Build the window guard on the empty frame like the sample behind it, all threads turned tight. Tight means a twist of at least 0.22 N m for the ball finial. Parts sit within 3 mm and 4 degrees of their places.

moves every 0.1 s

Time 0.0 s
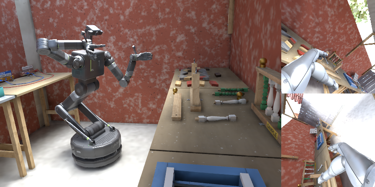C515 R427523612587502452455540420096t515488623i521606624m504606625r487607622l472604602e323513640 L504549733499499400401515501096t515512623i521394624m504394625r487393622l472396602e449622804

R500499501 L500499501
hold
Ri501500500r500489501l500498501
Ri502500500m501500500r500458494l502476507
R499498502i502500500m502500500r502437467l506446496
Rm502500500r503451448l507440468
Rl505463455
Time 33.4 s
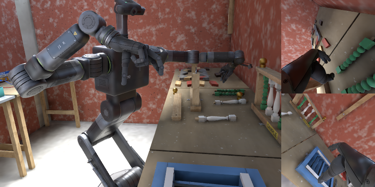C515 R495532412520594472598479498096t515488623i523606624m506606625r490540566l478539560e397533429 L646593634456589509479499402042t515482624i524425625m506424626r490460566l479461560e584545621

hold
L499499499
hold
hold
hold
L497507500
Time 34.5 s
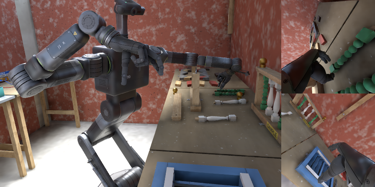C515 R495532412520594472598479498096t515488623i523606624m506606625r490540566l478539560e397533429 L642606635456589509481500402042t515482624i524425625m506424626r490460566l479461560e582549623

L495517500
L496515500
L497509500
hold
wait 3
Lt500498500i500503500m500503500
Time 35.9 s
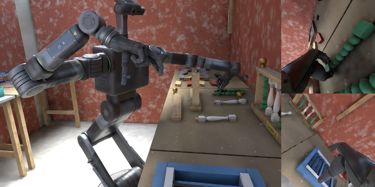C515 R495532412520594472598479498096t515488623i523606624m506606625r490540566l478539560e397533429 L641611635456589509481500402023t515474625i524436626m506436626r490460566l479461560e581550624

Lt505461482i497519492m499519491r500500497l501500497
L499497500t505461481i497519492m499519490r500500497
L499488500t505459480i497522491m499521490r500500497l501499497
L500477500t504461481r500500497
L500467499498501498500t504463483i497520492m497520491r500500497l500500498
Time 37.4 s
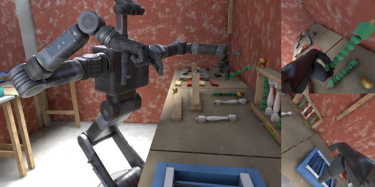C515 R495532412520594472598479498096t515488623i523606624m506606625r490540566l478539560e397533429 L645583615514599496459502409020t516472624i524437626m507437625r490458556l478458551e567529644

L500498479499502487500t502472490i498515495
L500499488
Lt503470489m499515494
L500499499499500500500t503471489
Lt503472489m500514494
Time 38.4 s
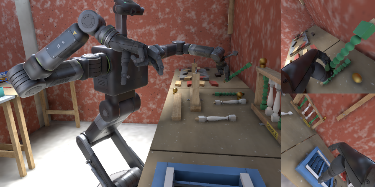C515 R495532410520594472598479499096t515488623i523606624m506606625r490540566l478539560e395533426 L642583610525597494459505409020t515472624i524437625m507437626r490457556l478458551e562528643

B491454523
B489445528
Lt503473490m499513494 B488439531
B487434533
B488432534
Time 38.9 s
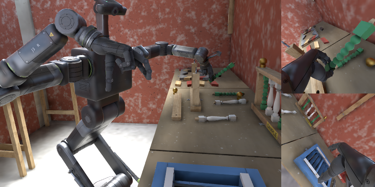C515 R485532397523594474597478508096t515488623i523606624m506606625r490540566l478539560e385533402 L615582609525597496467505406020t515472624i524437625m506437625r490457556l478458551e530528635

B488432534
Lt503472489i497514495 B488435533
B488440530
L501500500 B490448526
Lt503471489i498515495m500514494 B492456522
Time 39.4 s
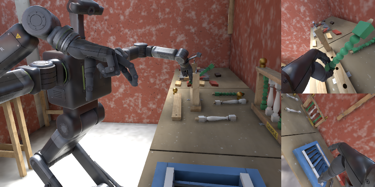C515 R476532379526594477596478519096t515488623i523606624m506606625r490540566l478539560e376533374 L580582604526597500478505403020t515472624i523437625m505437625r490457556l478458551e494528621

Lt503470488i498516494 B494467517
B496479511
hold
hold
hold
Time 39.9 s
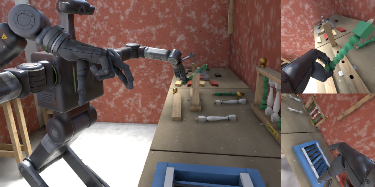C515 R473532372527594478595478523096t515488623i523606624m506606625r490540566l478539560e375533365 L568582602526597501483505402020t515472624i523437625m506437625r490457556l478458551e483528616

hold
Lt502471489
hold
hold
hold
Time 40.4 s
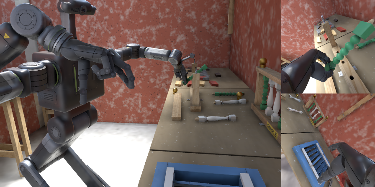C515 R474532373527594478595479523096t515488623i523606624m506606625r490540566l478539560e375533365 L568582602526597501483505402020t515472624i523437625m506437625r490457556l478458551e484528616

Lt502472489i499515495
hold
hold
L505500493499501495500
L512502487499502489500
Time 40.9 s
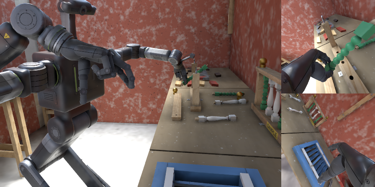C515 R474532373526594478595479523096t515488623i523606624m506606625r490540566l478539560e374533365 L569582602528596500482505402020t515472624i524437625m506437625r490457556l478458551e484528616

L518506477499503483500t503473490i498514495m499513495
L520509468498502478500
L518513458497502475500
L513516454497502474500
L506517458496502475500
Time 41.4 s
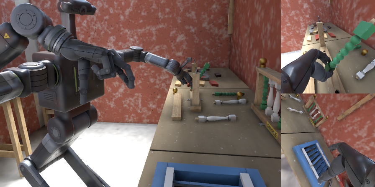C515 R474532373526594478595479523096t515488623i523606624m506606625r490540566l478539560e374533365 L579588584561579494481507402020t515472624i524437625m506437626r490457556l478458551e488534613

L501515467495502478500
L498511478495502483500t503474491i498513496
L497507487496501489500m500513495
L498503493497501493500
L498502496m500512495e498505500
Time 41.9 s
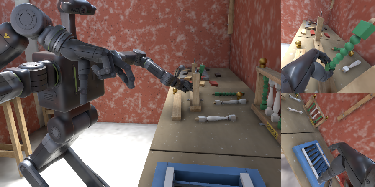C515 R474532373526594478595479523096t515488623i523606624m506606625r490540566l478539560e375533365 L578592573579560486480504402020t515472624i524437626m506437626r490457556l478458551e491539612

L500502493499501497500t502475492e496516501
L499503492499502497500e493526500
L498502497498500495500t503476492i498512496e487530502
L495505502497499493500t503477492m499511495e484529503
L495504501497500491500i498511496e485524502
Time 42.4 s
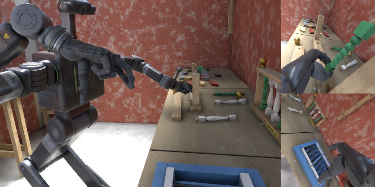C515 R474532373526594478595479523096t515488623i523606624m506606625r490540566l478539560e374533365 L578594571583554483479502402020t514472624i524437626m506437626r490457556l478458551e486550613

L496504496497501492500t503476492e489521500
L497503496498501494500e490519499
L498502497498500496500t503474491i498513496m500512495e492516499
L499500499499500497500t504473490i498513495e493512499
L500500499m499513495e496508499
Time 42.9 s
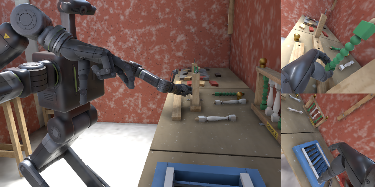C515 R474532373526594478595479523096t515488623i523606624m506606625r490540566l478539560e375533365 L576595570587545481478500402020t514472624i524437625m507437626r490457556l478458551e481559613

hold
hold
hold
Lt503472489i498515495m500514494
hold
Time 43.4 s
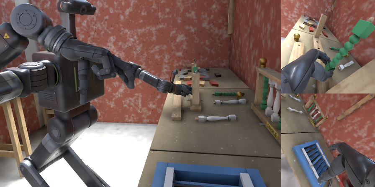C515 R474532373526594478595479523096t515488623i523606624m506606625r490540566l478539560e374533365 L576595570587545480478500402020t515472624i524437625m506437626r490457556l478458551e481560612

L500500500499500501500
L500501501499501501500e496502501
L500503501499501501500t503473490i497514495m499513494e494507500
L500504501e493511499
L500505500e494513498
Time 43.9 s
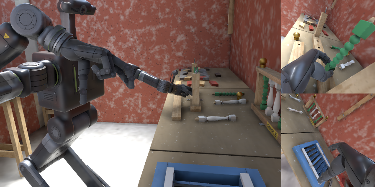C515 R474532373526594478595479523096t515488623i523606624m506606625r490540566l478539560e374533365 L576597570587545479477499403020t515472624i524437625m507437626r490457556l478458551e479562612

L500506500e494514497
L500507500e494514496
L500507500e493514496
L500507500e493515495
L500507500e493515495
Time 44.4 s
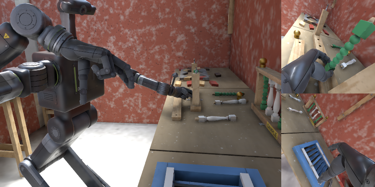C515 R474532373526594478595479523096t515488623i523606624m506606625r490540566l478539560e375533365 L576601571587546479477499403020t515472624i524437625m507437626r490457556l478458551e476569611

L500506499e494513495
L500505499t504472490m499514494e495512496
L500502500e496507498
Le498504499
hold
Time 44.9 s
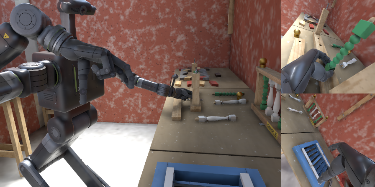C515 R474532373527594478595478523096t515488623i523606624m506606625r490540566l478539560e375533365 L576602571587545479477499403020t515472624i524437625m507437626r490457556l478458551e474574609

hold
hold
Lt502483495i499509497m499508497e498503499
L500499500t500497500i500502500m500502500e496506497
Lt500501500i500499500m500499500e495509496
Lt500501500i500498500m500498500e495509496
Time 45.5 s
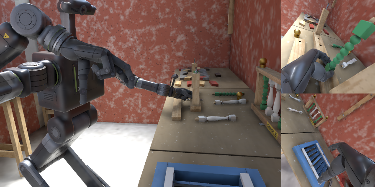C515 R474532373527594478595478523096t515488623i523606624m506606625r490540566l478539560e375533365 L576602571587546479477499403023t515474625i524436626m507436626r490457556l478458551e472576608

L500500499t500501499i500498499m500498499e495510496
L498499500t500502500i500498500m500498500e493509496
L489497501t500506500i500493500m500493500r500501502l500501502e484510498
L480494504t500507500i500491500m499491500r500501504l500501503e477509500
L474493505500498503500r501503505l501502506e478504503
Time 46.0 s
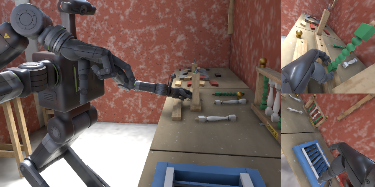C515 R474532373526594478595479523096t515488623i523606624m506606625r490540566l478539560e375533365 L573602571586546479477499403033t515478624i524430625m507430626r490458557l478459552e466581607

L474490507499494508500r500501506l500501504e489497505
L480482511498488514500l500500502e508493503
L487476516497482520500r500499503l500500502e527491499
L499468521496479523500r500500502e546487494
L509464524495478524500r500500502e556481491
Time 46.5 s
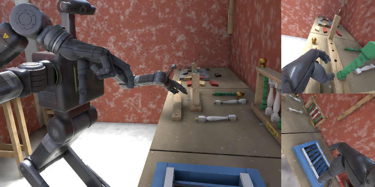C515 R474532373527594478595478523096t515488623i523606624m506606625r490540566l478539560e375533365 L563594578577563493496493400042t515482624i524425625m506425626r490459564l478460557e472577607

L517463524494480522500l501500501e556465495
L520465521495483518500l501500501e549436506
L517471519496487513500e534432510
L514477517497490510500l500501501e523447505
L513482513497493508500e518465498
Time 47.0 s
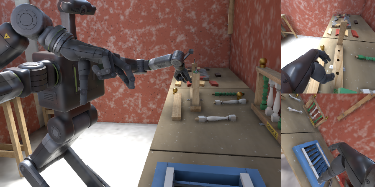C515 R474532373526594478595479523096t515488623i523606624m506606625r490540566l478539560e374533365 L570579589554584508528490405042t515482624i524425625m506425626r490459566l479460559e494553607

L514484512498495506500e515473496
L514485510498496505500e514478494
L516485510498497506500e516481491
L519483510498498507500e516483489
L522484509497502508500e518487486
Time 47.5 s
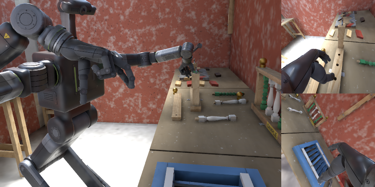C515 R474532373526594478595479523096t515488623i523606624m506606625r490540566l478539560e375533365 L579571595541591509538492408042t515482624i524425625m506425626r490460566l478461559e501541603

L524486507497507509500
L523493503498513510500
L518502498498518511500
L512507495499519510500
L506509494499516508500
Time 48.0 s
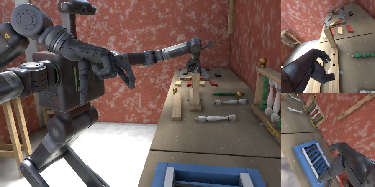C515 R474532373526594478595479523096t515488623i523606624m506606625r490540566l478539560e375533365 L588570595524597498518493402042t515482624i524425625m506425626r490460566l478461559e508540596

L502506495500510505500
L500503497
L500499499500501500500
hold
hold
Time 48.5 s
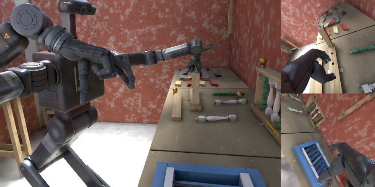C515 R474532373526594478595479523096t515488623i523606624m506606625r490540566l478539560e375533365 L589572594519598496509494401042t515482624i524425625m506425626r490460566l478461559e509540595

L499499500
hold
B503504500
B509513501
B517525501
B524536501
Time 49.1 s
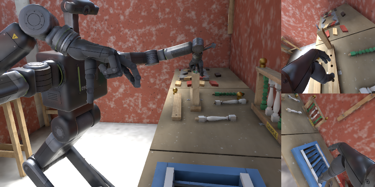C515 R477532374527594479595478523096t515488623i523606624m506606625r490540566l478539560e380533367 L592570596520598496509494401042t515482624i524425625m506425626r490460566l478461559e513540598

B531545501
B535551502
B537554502
B536554502
B534550502
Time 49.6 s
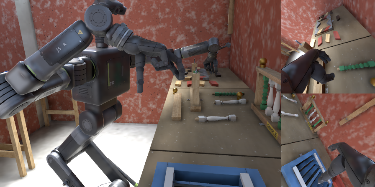C515 R507532390526594478595479524096t515488623i523606624m506606625r490540566l478539560e408533381 L620572612519598496510494401042t515482624i524425625m506425626r490460566l478461559e540540613

B530544502
B524535502
B517524501
B509512500
hold
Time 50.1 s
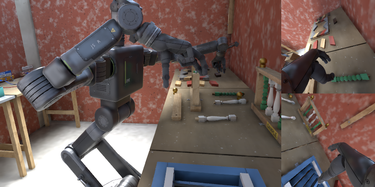C515 R526532400526594478595479524096t515488623i523606624m506606625r490540566l478539560e425533391 L638573623519598496510494401042t515482624i524425625m506425626r490460566l478461559e557540623

hold
hold
hold
hold
hold
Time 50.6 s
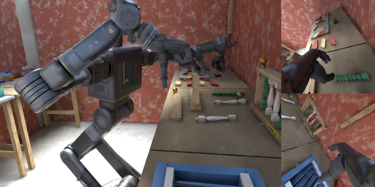C515 R525532399527594479595479524096t515488623i523606624m506606625r490540566l478539560e425533390 L637572622519598496510494401042t515482624i524425625m506425626r490460566l478461559e557540622

hold
hold
L499508498500504503500
L501519497500508508500
L504529495501513514500
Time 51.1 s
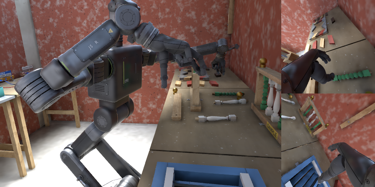C515 R525532399527594479595479524096t515488623i523606624m506606625r490540566l478539560e425533390 L637577621512599495503495400042t515482624i524425625m506425626r490460566l478461559e557541622

L507533492502515519500
L507531489503515523500
L507527487504514525500
L501520488505511525500
L496514490505507523500
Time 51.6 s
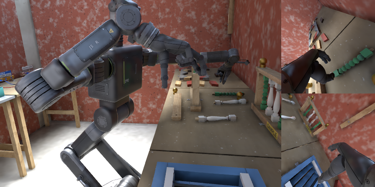C515 R525532399527594479595479524096t515488623i523606624m506606625r490540566l478539560e425533390 L638591617474597503482498402042t515482624i524425625m506425626r490460566l478461559e568545605

L492507494504503517500
L492504497503502512500
L494501500502501506500
L496500500501500503500
hold
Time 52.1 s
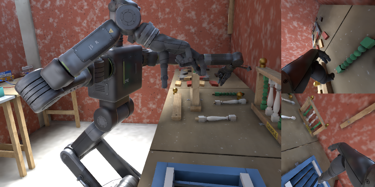C515 R525532399527594479595479524096t515488623i523606624m506606625r490540566l478539560e425533390 L635593616456590509479500402042t515482624i524425625m506425626r490460566l478461559e572545596

L499499500500500501500
hold
hold
L497507501
L494517501
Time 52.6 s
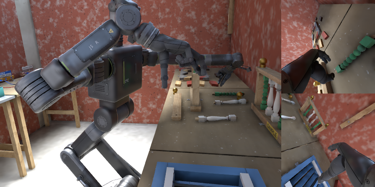C515 R525532399527594479595479524096t515488623i523606624m506606625r490540566l478539560e425533390 L634595616455589509479500402042t515482624i524425625m506425626r490460566l478461559e572545595

L492525502
L492527502500499499500
L493525502
L494521501
L495518501500500500500
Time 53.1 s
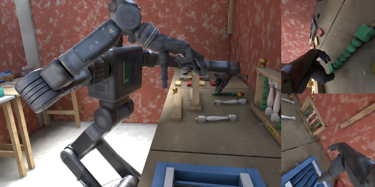C515 R525532399527594479595479524096t515488623i523606624m506606625r490540566l478539560e425533390 L631608616456589509480500402042t515482624i524425625m506425626r490460566l478461559e569552598

L496515501
L497509500
L498502500
hold
hold
L499499500
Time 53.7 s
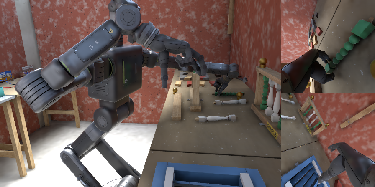C515 R525532399527594479595479524096t515488623i523606624m506606625r490540566l478539560e425533390 L630611617456589509480500402042t515482624i524425625m506425626r490460566l478461559e569554598

Lt500495500i500505500m500506499
Lt500489500i500511500m500512499
Lt500489500i499511500m500512500
Lt500490500i499505500m500504500
Lt500503500i500502500m500499500
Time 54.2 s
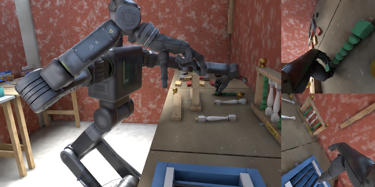C515 R525532399527594479595479524096t515488623i523606624m506606625r490540566l478539560e425533390 L630611617456589509480500402023t515473625i524435625m506435626r490460566l478461559e569554598

Lt501485496i499508498m499508497r500500499l501499499
Lt503469487i498516494m499517492r500500497l501500497
Lt505457478i497522491m499521490l501500497
L499494500r500500497l501500497
L499486500t505458478i496523491m499522490r500500497l501500498
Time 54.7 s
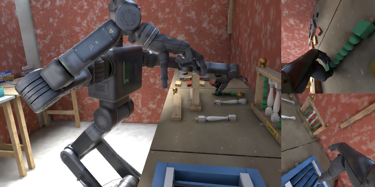C515 R525532399527594479595479524096t515488623i523606624m506606625r490540566l478539560e425533390 L630610617456589509480500402019t515471624i525436625m507436625r490460562l479461556e569554599

L499478500t505459479i496522491l500500498e500488507
L500474500t505462482i496521492m497521491r500500497l500500498
L499473500t504466484i497518493m494519491l500500498
L499476500t504470488i497515495m495516493r500499497l500499498
L499482500t504473490i499514495m499514494l500499498
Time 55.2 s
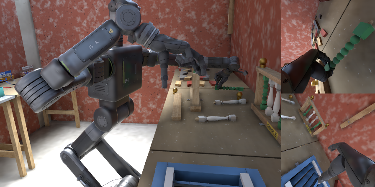C515 R525532399527594479595479524096t515488623i523606624m506606625r490540566l478539560e425533390 L630599616456589509480500402020t515471624i523436625m505436625r490459558l479460553e569549602

Lt504475491m500513495r500499498
L499497500t503476491i499513496m500512495r500499498l500499499
hold
Lt502474490i499514495m500513494r499499499l500499499
Lt502470488i498516494m499515493r499498499
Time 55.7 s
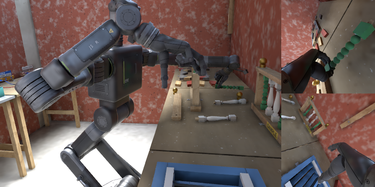C515 R525532399527594479595479524096t515488623i523606624m506606625r490540566l478539560e425533390 L630597617456589509480500402020t516472624i524436625m507436625r490458556l478459551e569548602

L498499501499503496500t503469487l500499500
L495499502497506492500r500499500
L490497504495509488500t503468487i498516494m499516493
L485495505493512484500t503467486i498517494
L479491505491513481500
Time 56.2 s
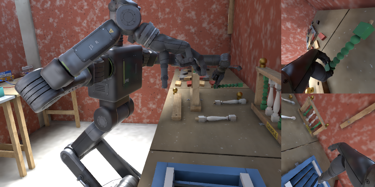C515 R525532399527594479595479524096t515488623i523606624m506606625r490540566l478539560e425533390 L628597618471595508468498405020t516471624i523436625m506437625r490457556l478458551e559547618

L473487504489513480500t503468487
L467482502487511480500
L463479501487510480500
L460477500486509479500e429446535
L457477500486507479500t502469488i498516495m500515494e426449525
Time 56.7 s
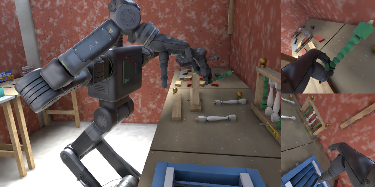C515 R525532400527594479595479524096t515488623i523606624m506606625r490540566l478539560e425533390 L611588619508599487447493415020t516471624i523436625m506437625r490457556l478458551e530528643

L456478501485505478500
L457480501485503478500
L461485502486500478500t503471489i498515495m499514494
L463489503487497477500t503473490i499514495
L469496505489494477500t503474490i499513495
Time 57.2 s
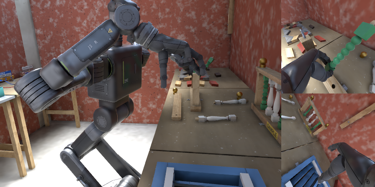C515 R524532399527594479595478524096t515488623i523606624m506606625r490540566l478539560e425533390 L592580620544582464444494418020t515472624i524437625m507436625r490457556l478458551e493513649

L474502506490491478500m499513494e443534498
L482511508491489479500t503475491i498512496
L489518510493486480500t503473490
L497524511495484482500t503471489i498514495m498514494
L503527510497483484500
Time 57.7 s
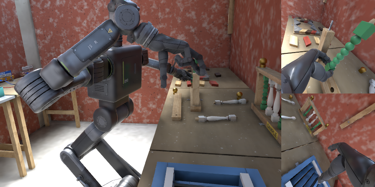C515 R524532400527594479595478524096t515488623i523606624m506606625r490540566l478539560e426533390 L586587626577556468463498407020t515472624i524437625m507436625r490457556l478458551e471539648

L506524509498486489500
L506519507499490492500
L505513505500493495500
L504509502500495497500
L503505502500497499500
